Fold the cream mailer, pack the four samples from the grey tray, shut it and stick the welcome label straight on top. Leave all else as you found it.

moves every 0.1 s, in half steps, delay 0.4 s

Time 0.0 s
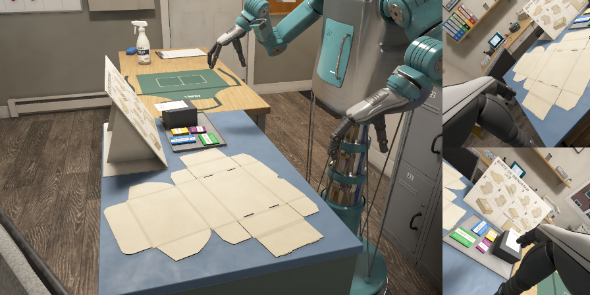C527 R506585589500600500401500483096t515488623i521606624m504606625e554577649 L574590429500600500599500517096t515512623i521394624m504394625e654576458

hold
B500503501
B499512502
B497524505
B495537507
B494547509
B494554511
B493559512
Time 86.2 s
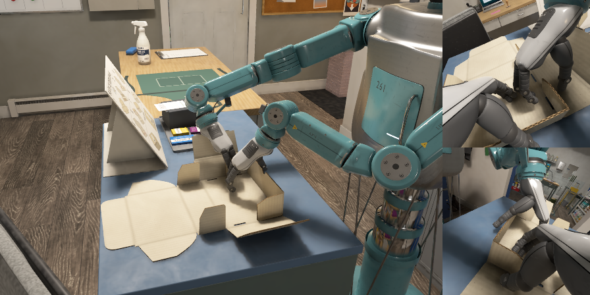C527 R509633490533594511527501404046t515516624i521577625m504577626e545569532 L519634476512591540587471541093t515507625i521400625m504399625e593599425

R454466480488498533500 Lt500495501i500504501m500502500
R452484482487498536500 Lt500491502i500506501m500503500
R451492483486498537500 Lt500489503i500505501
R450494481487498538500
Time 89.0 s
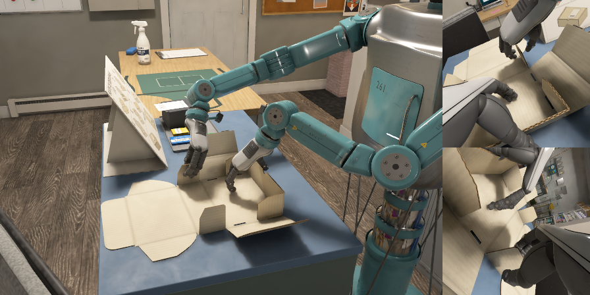C527 R478631479460591486530498405028t516524624i521569625m504565626e544574545 L519634476513591540586470541095t515510624i521401626m505399624e593599425

Rt500505500i500496500m500494500
Rt500505500i500495500
Rt500505500i500495500m500495500
Rt500505500i500495500
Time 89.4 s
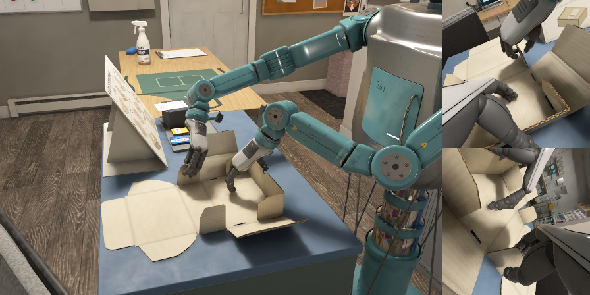C527 R478632479460591486530498405015t515530624i521563625m504557625e544574545 L519634476513591540586470541095t515510624i521401626m505399624e593599425

Rt500505500i500495500
Rt500500499i500495500m500500499
Ri500495500
Rt500508497i500497498m500496498 Lt500497501m499500501
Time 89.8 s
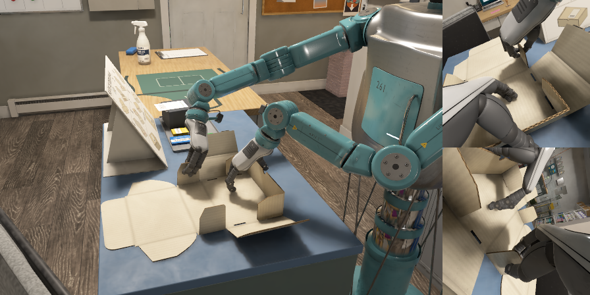C527 R478631479460591486530498405005t515535625i521558625m504552626e544574545 L519634476513591540586470541095t515510624i521401626m505399624e593599425

Rt501516496i499494497m501494498
R505496503498500504500t502521493i499492495m501492497
R515492509497500510500 Lt501495501i500501500
R520490515496500511500t502517494i500491496 Li500502500
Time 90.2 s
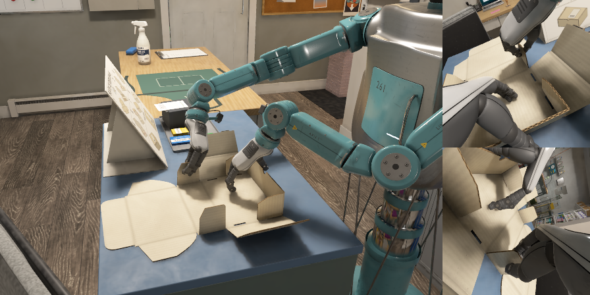C527 R477632479460591486530498405002t515535624i521552626m504552625e544574545 L519634476513591540586470541095t515510624i521401626m505400624e593599425

R524490514496500511500m500491495
R524492511495500509500e506500556 Lt500498501
R524494511496500508500 Li500499500
R527496512496500508500 Lt501497501
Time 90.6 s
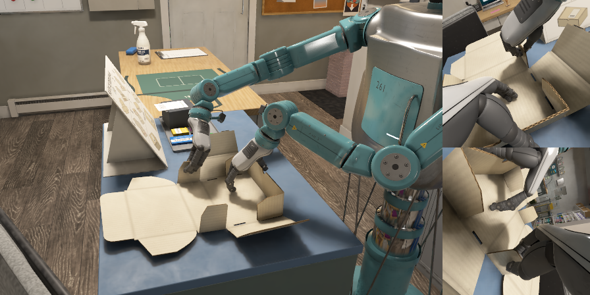C527 R480630481455588485530498405000t515539624i521552624m504552626e545575554 L519635476513591540586470541091t515508624i521402626m505401624e593599425

R529498510496500511500 Lt501495502i500499500
R529502510496498511500 Lt501491502i500502500m499498501
R530508509496498508500t504519493i499493497m501493497 Lt501489503i500504501m499499501
R530512509496500508500 Lt501492502i500502500m499498501
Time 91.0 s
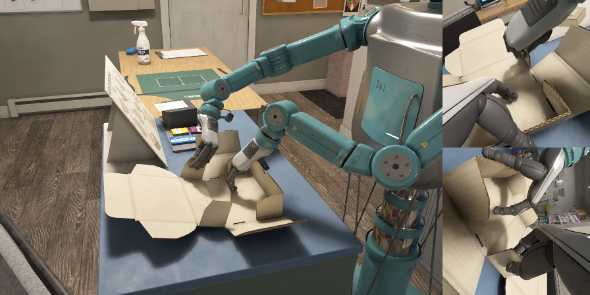C527 R484629483449584482529498404000t514538624i522551624m503551625e547576565 L519635476513591540586470540095t514512623i521402626m506402624e593599425

R530516509496500508500 Lt501494502i500499500
R529520510499500508500 Lt501495502m498497501
R527524509498500507500 Lt501496502i500498500
R526530510498500507500 Lt501495502i500498500
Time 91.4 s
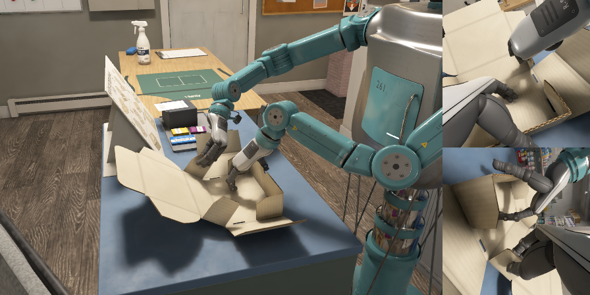C527 R488628485443579480530497405000t513538624i522551624m503551625e548577571 L519635476513591540586470540091t514510624i521405626m506403624e594599425

R523534510498500507500 Lt501490503i500501500m498499501
R520536509498500507500t508518493i499492496m502492496 Lt501486504i499505501m498500501
R517538509499500506500 Lt501485504i499506501m498501501
R511532507 Lt501489503i500502500m498500501
